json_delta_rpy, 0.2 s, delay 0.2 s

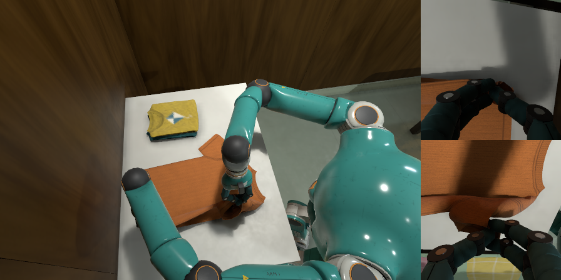R 384 91 901, -15 20 -97, -82 -57 1, 0, tips 0 -3 142, 12 6 145, -12 -2 141. L 611 250 846, -12 25 -96, 83 56 5, 0, tips 0 7 146, 12 -2 147, -12 -4 147. Base. Camera 362 339 1660, 20 -48 -85, -94 -35 -2

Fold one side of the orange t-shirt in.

{"right": {"position": {"x": 12.1, "y": -16.9, "z": -8.0}, "rotation": {"roll": 1.6, "pitch": 1.4, "yaw": -0.2}}, "left": {"position": {"x": 4.4, "y": -6.4, "z": -3.1}, "rotation": {"roll": 2.3, "pitch": 0.9, "yaw": 0.1}}}
